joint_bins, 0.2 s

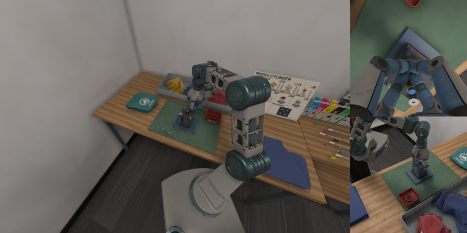R joints 67 -77 26 85 0 69 -130, 544 -78 168, 0 0 -100, -77 64 0, 8, tips 0 -13 158, 13 0 158, 0 13 158, -13 0 158. Torso joints 585. Base. Camera 16 150 733, 64 -12 -76, -18 -98 0

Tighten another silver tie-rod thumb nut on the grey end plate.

129 127 130 129 129 126 84 10 128 128 128 128 128 128 128 128 128 128 128 128 128 128 128 128
